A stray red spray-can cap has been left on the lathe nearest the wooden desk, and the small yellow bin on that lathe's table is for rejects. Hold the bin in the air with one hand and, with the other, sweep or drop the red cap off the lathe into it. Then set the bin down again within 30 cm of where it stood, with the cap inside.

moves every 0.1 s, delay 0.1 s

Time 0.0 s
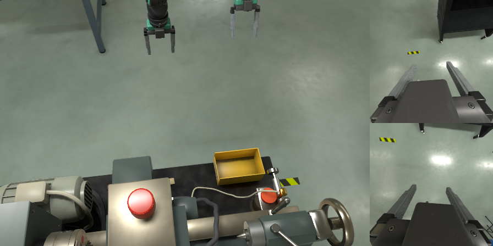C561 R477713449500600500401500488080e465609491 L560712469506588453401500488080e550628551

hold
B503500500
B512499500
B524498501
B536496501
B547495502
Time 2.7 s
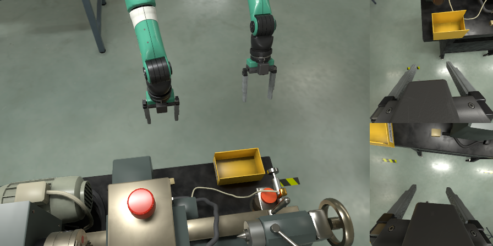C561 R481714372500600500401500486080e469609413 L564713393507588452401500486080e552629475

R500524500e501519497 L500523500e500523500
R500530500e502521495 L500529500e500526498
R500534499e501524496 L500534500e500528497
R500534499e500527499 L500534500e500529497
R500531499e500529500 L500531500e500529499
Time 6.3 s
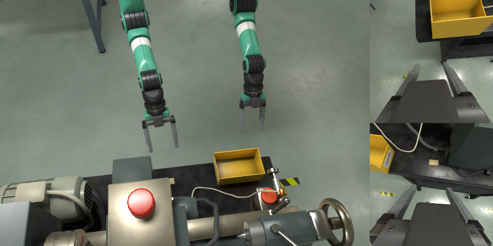C561 R481734356515581443402504480080e457672447 L564744379508583444401500487054e553674472

R493431479479501497500 L500483482497500500500
R492432474480501498500 L500483482497500500500
R492435469481502498500 L500484482497500500500
R492440462484502499500 L500484482497501500500
R492445455486503499500 L500484481497501499500
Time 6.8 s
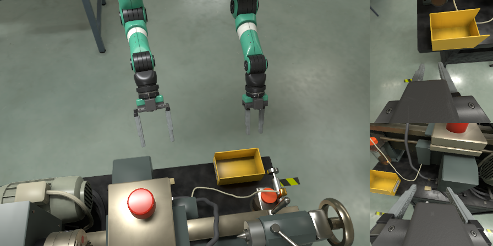C561 R478703344517559421402502481080e455673452 L564737371508580440401500487036e553674467

R492451449489503500500 L500485482497500499500
R492457445492503500500 L500486481
R492463443495503500500 L499486481498500500500
R492466442497503500500 L499487480498500500500
R492469445499503500500 L499488481
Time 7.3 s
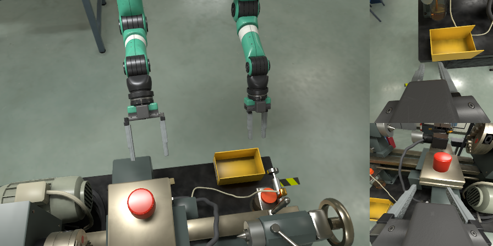C561 R475685322514550415401500485080e458668433 L564730363508578437401500487036e553673462

R492473451500503500500 L500490483498500500500
R494478462 L500492487
R496485474501502500500 L500495491
R498492486
hold
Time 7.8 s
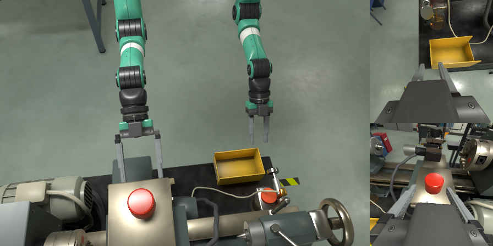C561 R473677307511550414401500487080e459660419 L564727358508577436401500487036e554672458

R499499498
R500500500 L500500500
hold
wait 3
R500500501
hold
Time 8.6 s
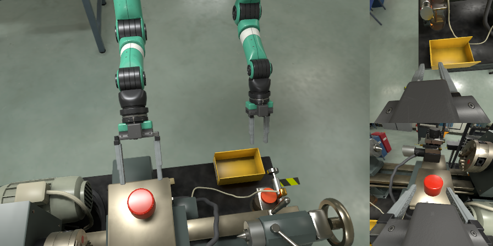C561 R473676306511551414401500488080e459659417 L564727358508577436401500487036e554672457

hold
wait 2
R499505494503500501500 L501504494
R498510487506500501500 L502510487
R497516478510500502500 L503517477
R498519472513501502500 L504522472
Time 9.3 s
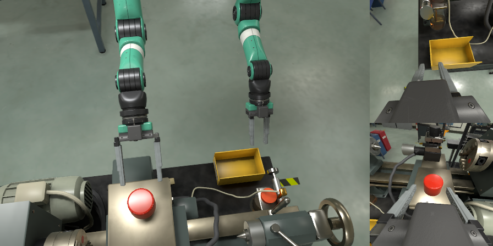C561 R472679303510554416401500488080e459656413 L564729355508577436401500487036e554671453

R500521471515501502500 L504524472
R501519473514501502500 L503523474
R502516480512500501500 L502519481500501500500
R501512488509500501500 L501514488
R500507495506500501500 L501508494
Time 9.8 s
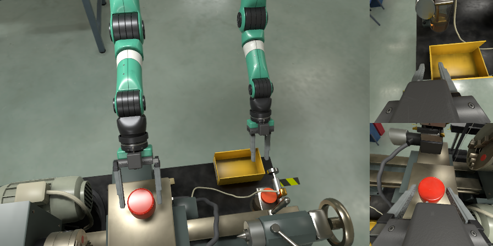C561 R472686292508569428401500489080e461635396 L566738345508576436401500488036e556664438

R500504499
hold
R500501501501500500484 L500501500501500500464
hold
R500500500
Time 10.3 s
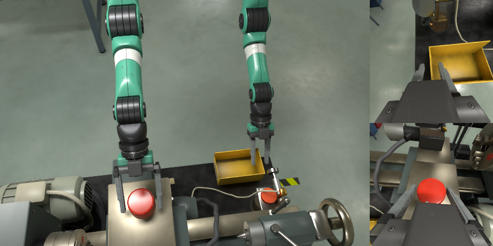C561 R472688292507572431401499489073e461630394 L566740344508577436401500488036e556663436

L500500501
hold
hold
L500500500
hold
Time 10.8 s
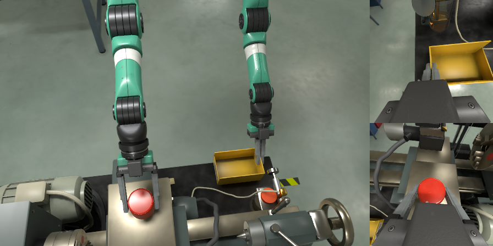C561 R472687292507572431401499489066e461630393 L566740344508577437401500488002e556663436

hold
R500500500500500500496 L500495500500500500506
L498488500
L495478500
R500499500 L490471500
R501493501498500500506 L482467498
R504487503496500499500 L476467496499502500500
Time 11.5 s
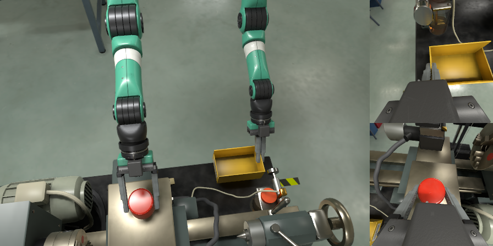C561 R472687292507572431401499489065e461631394 L564733344508577437401500488002e554666441

R511483511492500499500 L471472494499503500500
R519482519489500499506 L468477493499505501500
R527487529488499499500 L465482492500505501500
R533492536487498498500 L462485491500506501500
R537498540488497498500 L460487490500506500500
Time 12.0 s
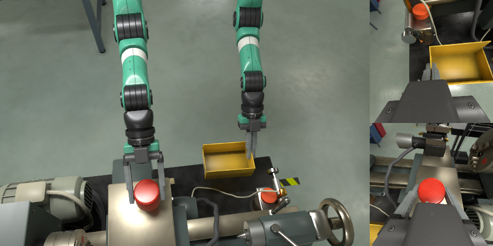C561 R479681298509563423401499488064e464650408 L551722341504577436400500493002e550665440

R539503542490495498500 L459491490500507500500
R539506542493494499500 L462494490
R538509541496493499500 L466495490500504501500
R538515541499493499500 L473497492
R537521540501492500500 L481499495
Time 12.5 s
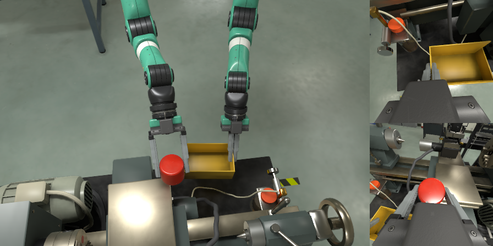C561 R495683316516553417402500481064e466663425 L535719337500577436400500501002e545662435

R533529537504493500500 L489499497500501500500
R529535533506493501500 L495500498
R522539526508495502500
R517540520509496502500
R510534513508498502500
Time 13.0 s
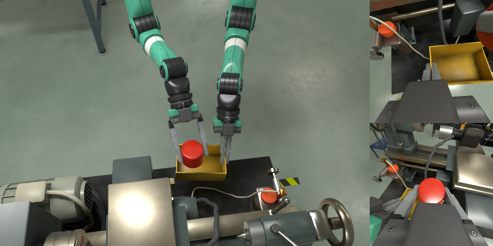C561 R507696330522559422404500472064e468667433 L531719336499577436400500502002e544661434

R506525508506499502500
R503515504504500501500
hold
hold
hold
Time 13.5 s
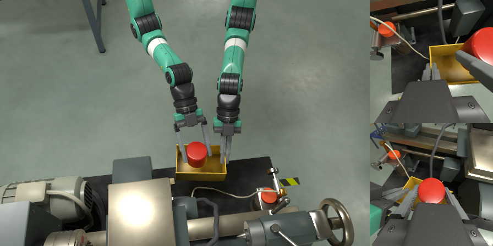C561 R510704333522565427404500471064e469666432 L531719336499577436400500502002e544661434

hold
hold
hold
R499499499
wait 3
R500507500502500501500
R501515500504500501500
R501525500506500502500
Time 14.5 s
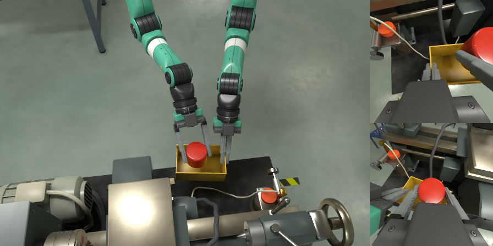C561 R509705333522565428404500471064e469666432 L531719336499577436400500502002e544661434

R501531500507500502500
R500532500507500503500
R500529501507500502500
R500521501505500502500
R500515501504500501516
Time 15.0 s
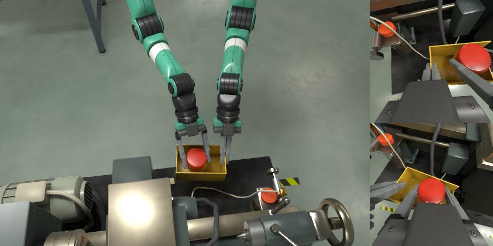C561 R510717333520573434404500471064e471663427 L531719336499577436400500502002e544661434

R500508500
hold
hold
hold
hold
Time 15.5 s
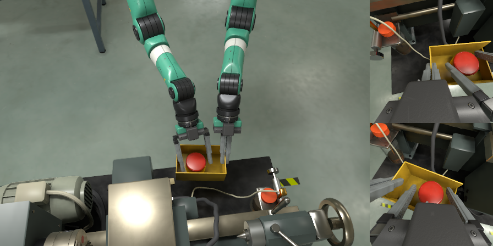C561 R510720333519574436404500471080e471663426 L531719336499577436400500502002e544661434

R499491505498500500500
R497482511496499499500
R494473521494498498500 L504500502
R490471529492498497500 L509501503
R486477536492498497500 L518502505500499500500
R483486540493498498500 L525503507500498500500
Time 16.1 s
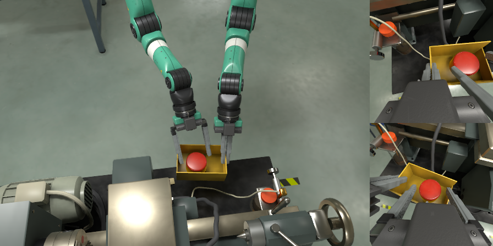C561 R507712340522569431405500470080e465669439 L533719336499577436400500502002e545662435

R480497539495497499500 L533504509500496500500
R480504535 L537506510500495500500
R483508526 L540509510500494500500
R488508518 L540510510500494500500
R493505509 L539513509500493500500
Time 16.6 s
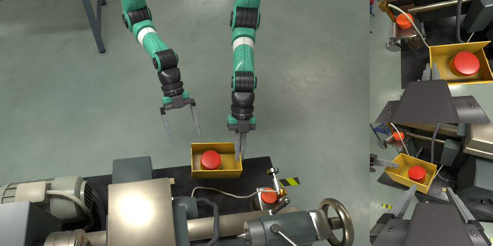C561 R500711354525565428406500467080e458673453 L546721340502577436400500497002e549664439

R497502504500499500500 L538515508500494500500
L535520507500495500500
L531524506500496500500
L523527505
L516527503
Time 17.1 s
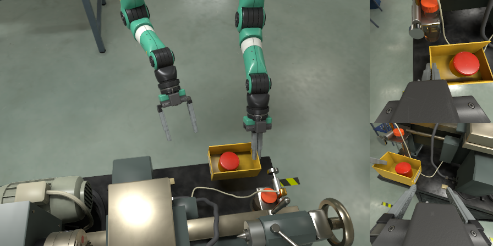C561 R498712356526565429406500466080e457674455 L562729343507577437401500488002e554666441

L510525501
L506522501
L503517501
L501511501
L500506500
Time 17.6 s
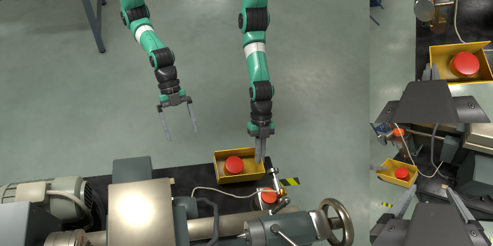C561 R498712356526565429406500466080e457674455 L566739344508577437401500488002e556663437

hold
hold
hold
hold
L500500500500500500521
hold
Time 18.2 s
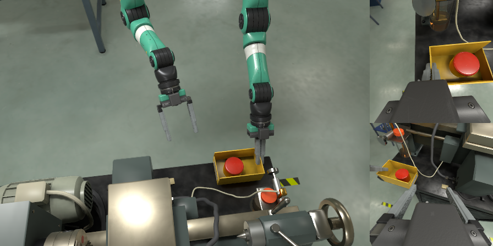C561 R498712356526565429406500466080e457674455 L566740344508577437401500488002e556663436

hold
hold
hold
hold
L500497503
L499490509499500500500
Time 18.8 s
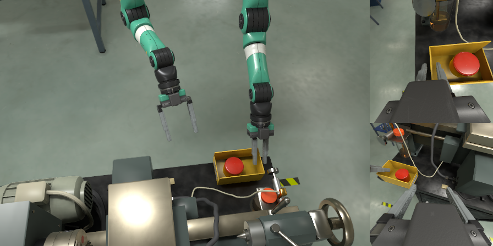C561 R498712356526565429406500466080e457674455 L566740344508577437401500488023e556663436

L498480518497500500500
L496471529496500499500
L495466537496500499540
L495465541496500499540
L496470538496500500540
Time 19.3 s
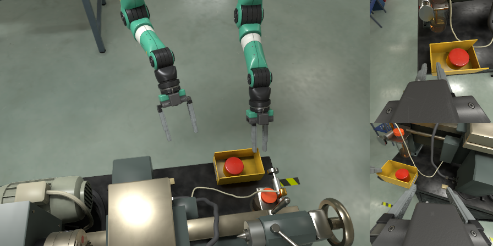C561 R498712356526565429406500466080e457674455 L565730354508574434401500488029e554670452

L497477530496500500540
L498486520497500500529
L499493510
hold
hold
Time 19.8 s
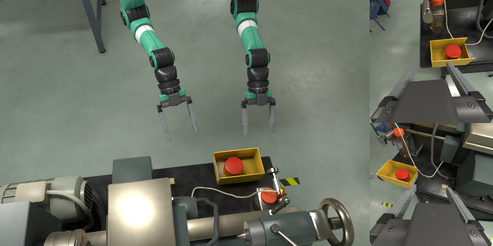C561 R498712356526565429406500466080e457674455 L563722364509571431401500488079e553674467

hold
hold
hold
hold
hold
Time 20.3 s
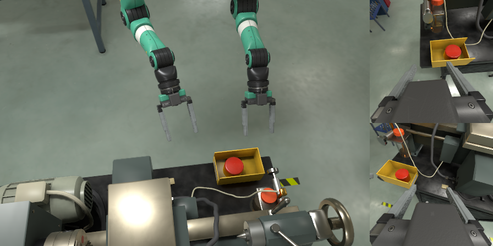C561 R498712356526565429406500466080e457674455 L563722364509571431401500488079e553674467

hold
hold
hold
hold
hold
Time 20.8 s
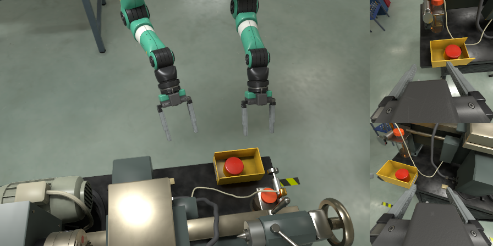C561 R498712356526565429406500466080e457674455 L563722364509571431401500488079e553674467

done
